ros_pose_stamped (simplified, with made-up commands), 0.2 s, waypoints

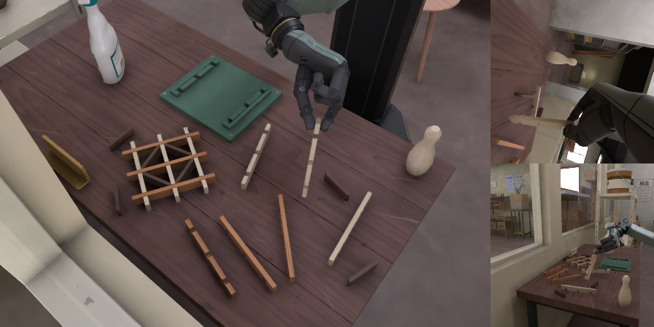R 630 118 179, 83 36 -43, -38 93 6, 0, tips 21 44 149, 22 68 150, 9 54 78, -14 51 69. Base. Camera 1151 296 777, -50 -33 -80, -52 85 -2
pose: {position: {x: 0.6299, y: 0.1185, z: 0.1791}, orientation: {x: -0.147, y: 0.832, z: 0.125, w: 0.519}}
gripper: {position: 0.0000}
thumb: {thumb_x: 0.0210, thumb_y: 0.0437, thumb_z: 0.1486}
index: {index_x: 0.0222, index_y: 0.0679, index_z: 0.1502}
middle: {middle_x: 0.0085, middle_y: 0.0536, middle_z: 0.0784}
ring: {ring_x: -0.0138, ring_y: 0.0508, ring_z: 0.0694}
base: {forward: 0.0000, left: 0.0000, turn_left: 0.000}

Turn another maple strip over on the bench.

pose: {position: {x: 0.6296, y: 0.1184, z: 0.1758}, orientation: {x: -0.167, y: 0.817, z: 0.143, w: 0.534}}
thumb: {thumb_x: 0.0215, thumb_y: 0.0479, thumb_z: 0.1476}
index: {index_x: 0.0228, index_y: 0.0640, index_z: 0.1490}
middle: {middle_x: 0.0085, middle_y: 0.0526, middle_z: 0.0801}
ring: {ring_x: -0.0138, ring_y: 0.0506, ring_z: 0.0706}
base: {forward: -0.0001, left: 0.0000, turn_left: 0.000}
